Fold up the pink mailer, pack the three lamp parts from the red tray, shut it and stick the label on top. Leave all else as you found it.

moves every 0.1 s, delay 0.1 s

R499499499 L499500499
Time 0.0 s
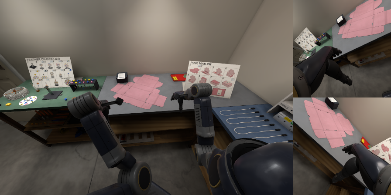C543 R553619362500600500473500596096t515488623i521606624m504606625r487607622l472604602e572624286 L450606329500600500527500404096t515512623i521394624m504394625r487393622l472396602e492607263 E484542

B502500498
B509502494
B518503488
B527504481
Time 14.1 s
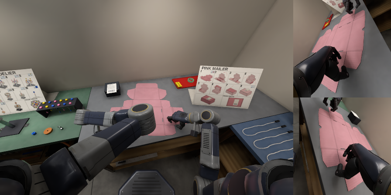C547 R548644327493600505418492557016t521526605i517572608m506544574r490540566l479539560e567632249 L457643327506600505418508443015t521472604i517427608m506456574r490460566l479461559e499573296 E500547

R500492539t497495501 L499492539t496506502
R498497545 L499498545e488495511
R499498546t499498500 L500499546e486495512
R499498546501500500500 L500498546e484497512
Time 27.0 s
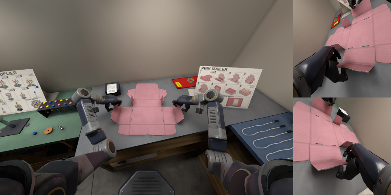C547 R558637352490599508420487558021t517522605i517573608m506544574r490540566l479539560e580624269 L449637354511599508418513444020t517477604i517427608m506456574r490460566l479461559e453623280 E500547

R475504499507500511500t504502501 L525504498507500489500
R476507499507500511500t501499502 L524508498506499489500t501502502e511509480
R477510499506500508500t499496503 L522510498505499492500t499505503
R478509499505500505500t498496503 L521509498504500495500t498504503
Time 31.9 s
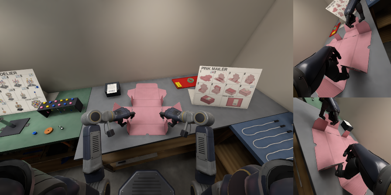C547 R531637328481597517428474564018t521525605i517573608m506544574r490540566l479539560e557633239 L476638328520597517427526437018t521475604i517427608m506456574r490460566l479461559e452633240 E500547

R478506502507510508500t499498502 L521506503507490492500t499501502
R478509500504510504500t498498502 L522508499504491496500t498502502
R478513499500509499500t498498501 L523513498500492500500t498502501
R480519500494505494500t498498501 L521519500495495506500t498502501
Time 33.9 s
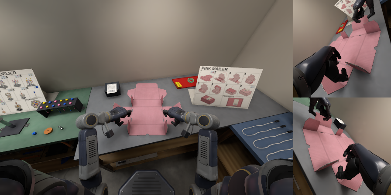C547 R537632327483597517433476570022t516521607i517573608m506544574r490540566l479539560e557633239 L470633328517597518432525431022t517479607i517427608m506456574r490460566l479461559e452633240 E500547

R500480501495489496500 L501479502495512505500
R498487501497493497500 L502487500497508503500
L499495499499502501500
hold
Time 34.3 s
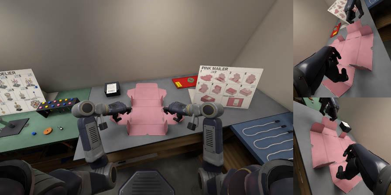C547 R538625327487599510423483561022t516521607i517573608m506544574r490540566l479539560e569631252 L469626328514598510422517440022t517479607i517427608m506456574r490460566l479461559e457631256 E500547

hold
hold
Lt500502504i500497506m500500504r500500501
Lt501510513i500486515m499497521r499501514l501501504
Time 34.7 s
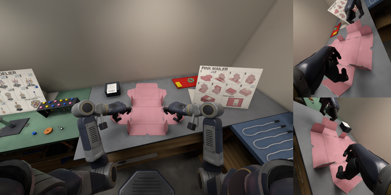C547 R538626327487599511423483561022t516521607i517573608m506544574r490540566l479539560e569631252 L470625328514598510422517440023t517479607i517427609m506457575r490460566l479461559e457631257 E500547

Lt502522517i501475516m498475542r498489539l501499526
Lt500528512i503473509m498452544r495455553l497476546
Lt500523504i505483502m499443528r498440541l492442539
L500500499t497511499m500460509r499450516l491440518
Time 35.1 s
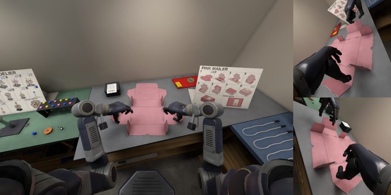C547 R538625327487599511423483561022t516521607i517573608m506544574r490540566l479539560e569631252 L470625328514598510422517440088t518508624i519396625m504413625r486423622l475439606e457631257 E500547

Lt497504499i502498500m500480501r501472500l495459497
Lr501487498l500484494
Lm500498500r500493499
Rt501498504i499503506m500500505r500500501 Lt500501500l501497498
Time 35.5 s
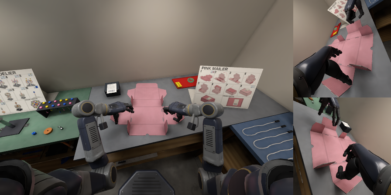C547 R538625327487599511423483561022t516521607i517573608m506544574r490540566l479539560e569631252 L470626328514598510422517440096t515511623i521396625m504394626r488395622l471398603e457631257 E500547

Rt502490513i500513515m499503521r500498512l500499504
Rt501478516i501525516m498525542r498508537l501501526
Rt500471512i503527509m498548544r496544553l497524546 Ll500500501
Rt500477504i505517502m499557528r496561542l492559539
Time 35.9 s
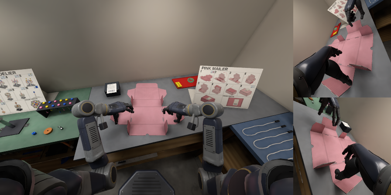C547 R538625327487599511423483561053t518506622i517594625m505555608r490541592l480537576e569631252 L470626328514598510422517440096t515512623i521396625m504394626r487393622l472396602e457631257 E500547

Rt498488499i504507499m500534510r498552518l491560517 Ll501500500
Rt498496499m500519500r501527501l497537499 Ll500499500
Rm500508499r501513498l500514495
Rt499499500l501507496
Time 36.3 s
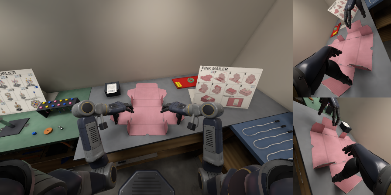C547 R538625327487599511423483561096t516488623i521605624m504604625r487603623l472599605e569631252 L470626328514598510422517440096t515512623i521396625m504394626r487393622l472396602e457631257 E500547

hold
hold
R499500498503497499500t500502500i500498501m500498500r500499500l499501499 L501499505500503501500t500497501i500501501m500503500r500503500l500502501
R498500497505495497500t500505502i500494502r500495500l499499500 L501499511500507501500t500495502i500504501m500504500r500504500l500503502
R498500498505494497500t500519504i500486503m500492501 L501499514500508501500t500496501m500504499r500505500
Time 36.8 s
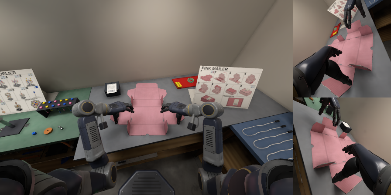C547 R538626327487598512422482560096t515488623i521605624m504606625r487606622l473601604e569631252 L470625329514599510421517441096t515512623i521396625m504394626r487394622l472396602e458631258 E500547

R498501498505494497500t500506501i500495500m500494500r500496500l500499500 L501499514499507502500t500494501i500505500m500504500r500505500
R498501497506494496500i500499499m500495500r500496500 L502499514499507502500i500503500m500505500r500504500l501503501
R498500497506494496500t500502500i500502500m500499500r500494500l499500500 L502498513500508501500t500492501i500503500m500502500r500505500l501505503
R498500497506495497500t500519500i500491501m500495500l499501500 L501498513500507501500t500498500i500502500m500503500r500503500l500501501
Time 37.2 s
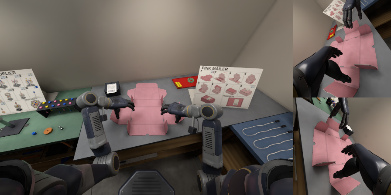C547 R537626327491598519416482551084t515498625i521597626m504599625r487600622l473595607e568632250 L470625335512599507414514451088t515505625i521402626m504400625r487400622l472399604e459628268 E500547

R498501497506495497500t500502499i500496500r500496500l499499501 L501499514500507502500t500496501i500503501r500505500l500503502
R499501497505494497500t500497499i500500499m500495500r500496500 L501499514500507502500t500484501i500509501m500506500r500504500l500504502
R499500498505494497500t500495499i500501499m500495500r500496500l500497501 L502499514500507501500t500498499i500503499r500505500
R498500498506494497500i500498499m500495500r500496500l500498501 L502499514500508501500i500500499m500505500r500504500l500504501
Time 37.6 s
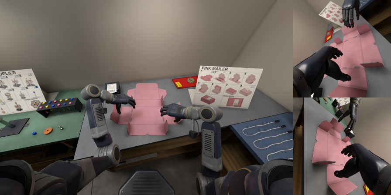C547 R537626326494596527411483542074t515504625i521593626m504594625r487594622l472593608e566632248 L471625342511599505409512461077t515498626i521407626m504404625r488406622l472404606e459624276 E500547

R498501497506495496500m500495500r500496500l500497501 L502499514500508502500t500504498i500500499m500505500r500505500l500504502
R498501497505495496500t500503500i500496500m500496500r500495500 L502499515500507502500t500498500i500504500m500505500r500505500l500504501
R498500497505494497500t500504500m500499500r500494500l500496500 L502500515500507501500t500495500m500505500r500505500l500506501
R498501497505494497500t500517499i500491500m500496499r500495500l500497500 L501501515500507501500t500494500i500505500m500505500r500504500
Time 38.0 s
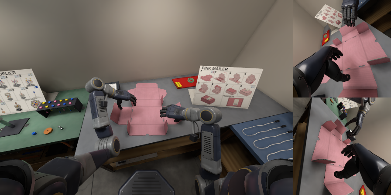C547 R536627326496594535407484532069t515505625i521590625m504588625r487589622l472589609e565632246 L472625349509600504404509472071t515496624i521410625m504411625r488412622l472409608e458619283 E500547

R498501497506494497500t500503500i500495500m500495500r500495500l500496500 L501501515500507502500i500505500m500505500r500505500l500506500
R499501497506494497500t500503500i500496500m500495500r500496500l500497500 L502501515500506501500t500496500i500505500m500505500r500504500
R499500497505495496500t500501500i500495500m500495500r500495500l500495500 L502501515500505501500t500495500i500505500m500505500r500505500l500505500
R498501497505495496500t500503500m500495500r500496500 L502502515500505501500t500495500i500505500m500505500r500504500
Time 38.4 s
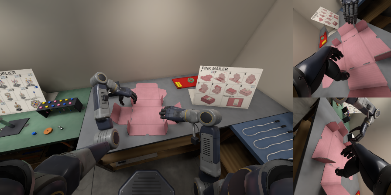C547 R535627325497590543403486522055t515513625i521583625m504583625r487583622l473584609e563633243 L473626356507600502402507482059t515491624i521416625m504417625r488417622l472417609e457614290 E500547

R498501498506494497500t500503500i500495500m500495500r500495500l500496500 L502502514500505501500t500496500i500505500m500505500r500505500l500505500
R499501498506494497500t500504500i500495500m500495500r500496500l500496500 L502502515500505501500t500496500i500505500m500505500r500504500
R499501497505494497500t500504499i500497500m500499500r500495500l500495500 L502503516500505501500t500496500i500505500m500505500r500505500l500505500
R498501497505494497500t501517497i500491499m500496499r500496500l500496500 L501504516500505501500t500496500i500505500m500505500r500505500
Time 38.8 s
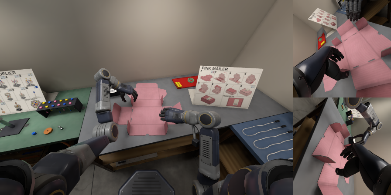C547 R535628325498586551401491511044t515517625i521576625m504577625r487576622l472578609e560633241 L474627364505600500401505491046t515485624i521423625m504424625r488423622l472422609e455607298 E500547

R498501497506495496500t500504500i500495500m500495500r500495500l500495500 L501504517501505501500t500496500i500505500m500505500r500505500l500505500
R499501497506495496500t499502500i500495500m500496500r500496500l500496500 L502503517501505501500t500496500i500505500m500505500r500504500
R499500498505495497500t499498501m500496500r500497500 L502503515500504501500t500496500i500504500
R499500499503497498500t500503500i500498500m499500500 L501501509t500496500
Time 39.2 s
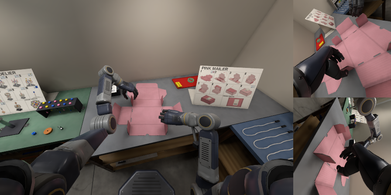C547 R534628324498582558400496502032t515524624i521570625m504572625r487571622l472572609e558633239 L474629372504600500400504499035t515480624i521429625m504430625r488429622l472427609e453598304 E500547

Rt501511498i500494499m500498500 L501500502501501500500i500502500m500501500
Rt500501500i500499500m500500501 Lt500491498i500505499m500502499
Rt500497501i500502501m500498501 L500499498t500498500i500501500m499500500
Ri500503500 Li500499500m500499500
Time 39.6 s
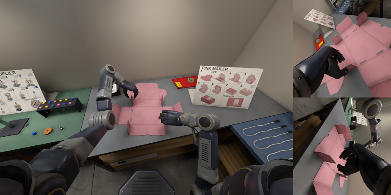C547 R534628324498581559400497501024t516529623i521566625m504571625r487570622l472572609e558633238 L475630373503600500400503501026t515474624i521433625m504432625r488430622l472428609e453598304 E500547

Ri500502500
hold
Li500499500
hold
Rt500499500
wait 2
R501506499500499501500t500503500i500499500m500499500r500497500l500497500 L499504498500500498500t500498500i500501500r500503500l500503500
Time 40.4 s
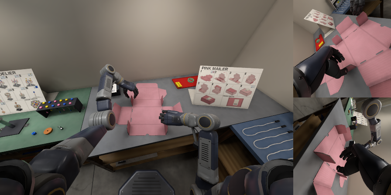C547 R534628324498581559400497501030t515524625i521569625m504570626r487570622l472572609e558633238 L475630373503600500400503501030t515475624i521431625m504431625r488430622l472428609e453598304 E500547

R501513499t500510498i500496499m500497499r500494500l500495500 L498510498500500497500t501490498i500505499m500503499r500506500l500506500
R501515499500500501500t500505500i500495500m500495500r500495500l500495500 L497513499500499496500t500495500i500505500m500505500
R501514499500500501500t500504500m500494500r500495500l500495500 L497513499500499496500r500505500l500505500
R501514499t500501501i500497501m500495500l500496500 L497513499500500497500t499499501i500503501m500504501r500503500
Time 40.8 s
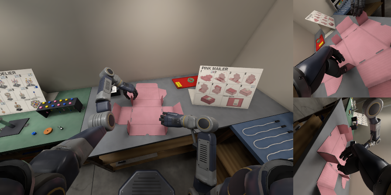C547 R534634324496581559400495500019t515531624i521565625m504565626r487564622l472566609e553633234 L474635373509600500400509500019t516470624i521435625m504435625r488436622l472434609e452600303 E500547

R501513499500500501500t500502500i500499500m500499500 L498512499500500497500t500499500i500501500m500501500
R500508499t501510497i500494498m500497498 L499507499t501489497i500506498m500503499r500501500
R500502499t499500500i500499500m500499500 L500502499500500499500t500499500i500502500m500502500
Rt500504499i500497500m500498500 L500499498t500494498i500504499m500502499
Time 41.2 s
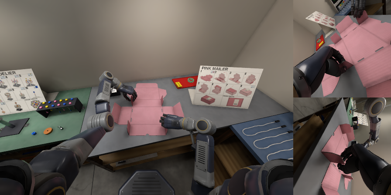C547 R534638324495581559400494500009t516537623i521561624m504561624r487562622l472564609e551633232 L473639373512599500401512500010t516463623i521440624m504438625r488438622l472435609e451600303 E500547

Rt499498502i500500501m500498501r500496500l500496500 Lt499503502i500500501m500502501r500503500l500503500
Rt500502501i500496500m500495500r500494500l500495500 Lt499499501i500503500m500504500r500505500l500505500
Rt500502501i500496500m500495500l500494500 Lr500505500
Rt500505500i500495500m500495500r500494500l501494500 Lt500496500i500504500m500505500r500505500l501505500
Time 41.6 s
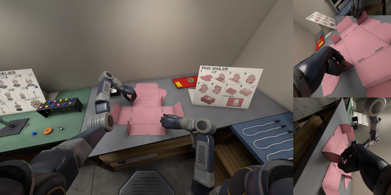C547 R534638324495581559400494500006t515536625i521558625m504557625r487557622l472559609e551633232 L473638373512599500401512500008t515464624i521442625m504441625r488442622l472440609e451600303 E500547

Rt500505500i500495500m500495500r500494500l501494500 Lt500496500i500504500m500505500r500505500l501505500
Rt500505500i500495500m500495500 Lt500496500i500504500m500505500r500505500
Rt500500499i500495500m500499500 Lt500496500i500504500m500505500r500504500l500504500
Rt501516494i499493497m501496498r500497500l500497500 Lt500501500i500504500m500504500r500500499l500503500
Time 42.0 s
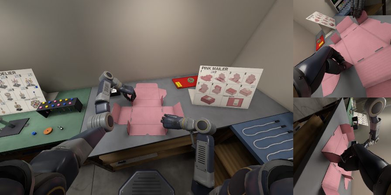C547 R534638324495581559400494500000t515538625i521554626m504554626r487552622l473553609e551633232 L473638373512599500401512500001t515462625i521446625m504446626r487447622l473445609e451600303 E500547

Rt503531485i499487493m501493495l500498500 Lt502486495i500506498m500503498r500503499l500504500
Rt505540478i499482490m501490494 Lt504471486i499512494m500506496r501504498
R500500500t505537479m500489494 L500500499t505461478i499517491m500508494r501505498
R502503500499500503500t505534480i499480490m500487493 L498503497501500497500t505463479m501509495r501506497
